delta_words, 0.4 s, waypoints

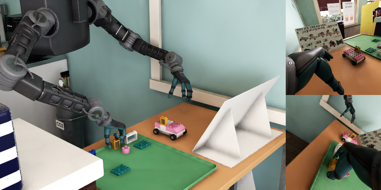R -143 750 1462, 0 100 0, 74 0 68, 29, tips 16 16 124, 15 77 126, 6 43 74, -10 41 66. L 151 668 1787, -24 90 -37, -60 16 78, 96, tips 15 12 123, 21 -106 124, 4 -106 125, -13 -107 122. Base. Camera 776, -1 34 94, 100 3 0

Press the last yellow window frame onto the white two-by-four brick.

R near 1 tipaway 0 close 9t499506500i500493500m500500500r500500499 L right 0 B500500500
